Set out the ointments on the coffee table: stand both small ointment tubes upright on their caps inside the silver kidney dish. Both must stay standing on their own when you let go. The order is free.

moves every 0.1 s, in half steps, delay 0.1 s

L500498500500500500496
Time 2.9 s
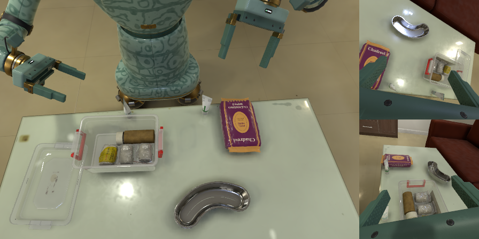C560 R423624349591535477491462408110e352631425 L532604351474579444408463491110e593603417

L494504500500502500500
R499498501 L483512497499506499488
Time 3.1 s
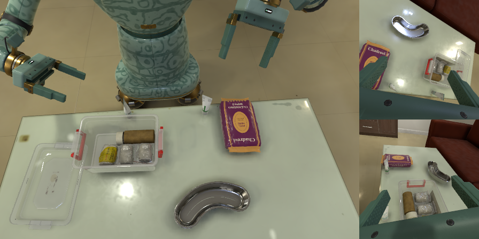C560 R423624349591535477491462408110e352631425 L532604351474579444408463491106e593603417

L463528494497516497500
L442542489494524497487
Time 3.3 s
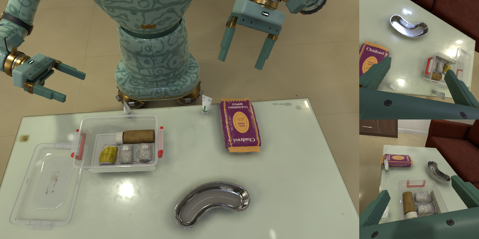C560 R423624349591535477491462408110e352631425 L530606351473578444407463494096e593605417

L424558488492530497500e439582475
L414566489490534496487e427592482
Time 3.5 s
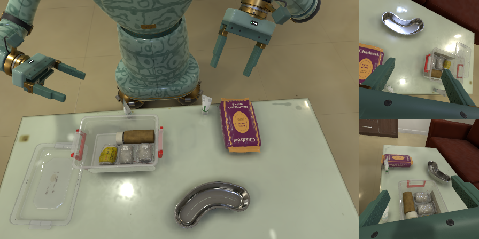C560 R423624349591535477491462408110e351630426 L523611349468578446407464504083e589610414

L408570495489538494500e419592495
L407570502487538496500e416586509
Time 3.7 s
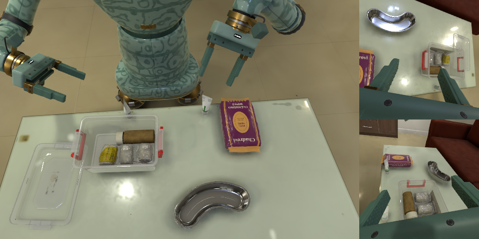C560 R423624349591535477491462408110e351631425 L514618348462576447407466517070e581619412

L408572509486536497500e419580526
L409572516484536496500e423572539
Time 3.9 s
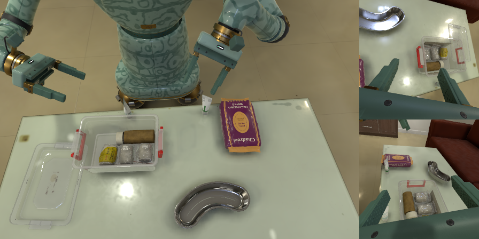C560 R423624349591535477491462408110e351630426 L504626349456574450410468531070e573628412

R501498501 L412570527483536497500e432560550
L413570537483536497500e440550559
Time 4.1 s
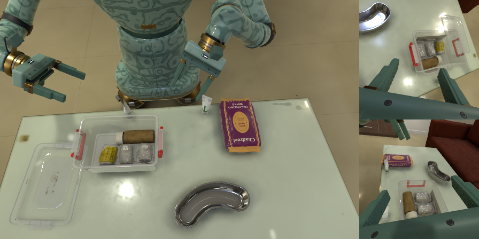C560 R423624349591535477491462408110e351630426 L495633350451572452415472544070e565636416

L416568549483536497500e451540567
L419564557482536498500
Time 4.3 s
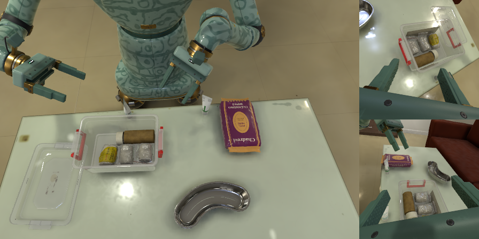C560 R423624349591535477491462408110e352631425 L486640354446570454421476556070e558641421

L424562566480534500500
L426562570480534500500
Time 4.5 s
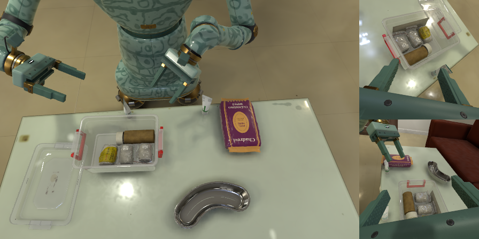C560 R423624349591535477491462408110e352630425 L477647360440567457429480567070e554644428

L427562569477534500500e512498544
L429564561477534500500e534486509
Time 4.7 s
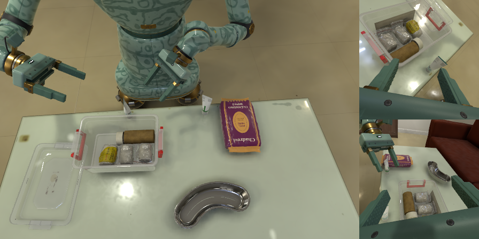C560 R423624349591535477491462408110e352631425 L469653368435564459437486577070e552646436

L437568547479530501500e538484482
L447564532482526501500e529486466
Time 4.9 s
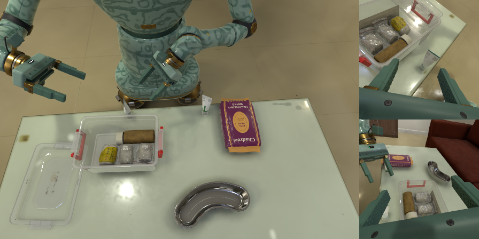C560 R423624349591535477491462408110e352630425 L460662374430560462449494586070e557644436

L463552517487520501500e517490463
L477534505492512500500e512490469
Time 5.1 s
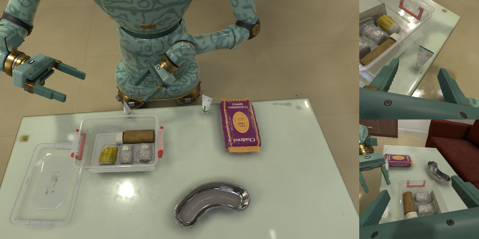C560 R423624349591535477491462408110e352631425 L457666376427559464454498589070e558644434

L492518500496506501500e507494479
L499508499
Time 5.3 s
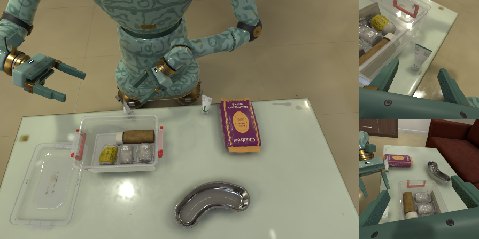C560 R423624349591535477491462408110e352630425 L454669376426557465458500591070e559642430

hold
hold
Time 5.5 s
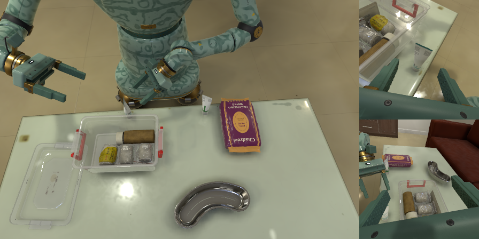C560 R423624349591535477491462408110e352631425 L455670376426557466458500591070e559643430

hold
L493504499
L483512494e489502483
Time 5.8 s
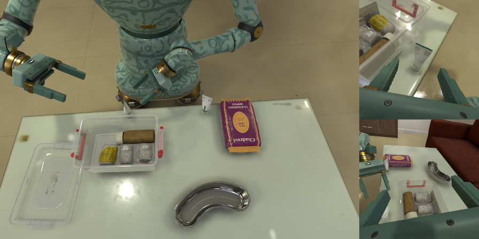C560 R423624349591535477491462408110e352631425 L455670376426557466458500591070e559643430

L468526490e482502464
L456536484499502499494e472502452
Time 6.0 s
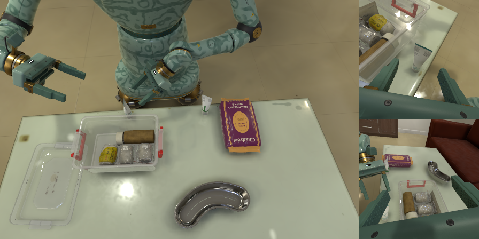C560 R423624349591535477491462408110e352631425 L453671376426557466458500591070e558643428

L451540484e467502449
L452538483500500500495e465500450
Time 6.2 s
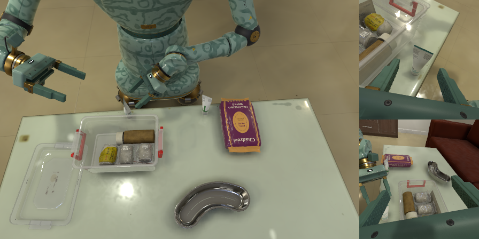C560 R423624349591535477491462408110e352631425 L448675374426557466458500591064e555643424

L461532483e469498454
L469524486e475498463
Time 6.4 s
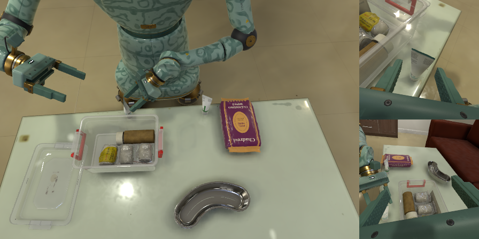C560 R423624349591535477491462408110e352630425 L443679372426557466458500591059e551643418

L480514491e485498473
L487508496e490496482
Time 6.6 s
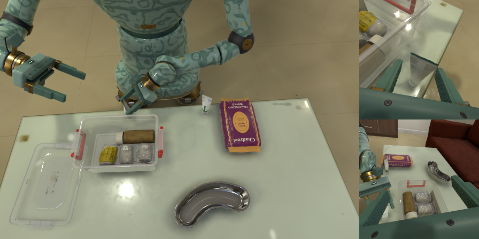C560 R423624349591535477491462408110e352631425 L440682371426557466458500591059e548643414

Le496496490
L499500499
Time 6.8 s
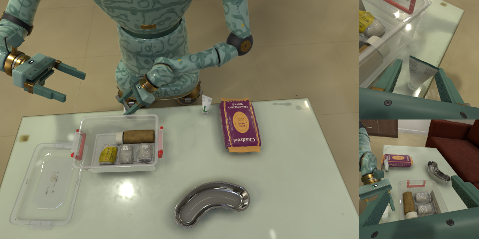C560 R423624349591535477491462408110e352631425 L438683370426557466458500591059e547643412

hold
L500498500500500500470
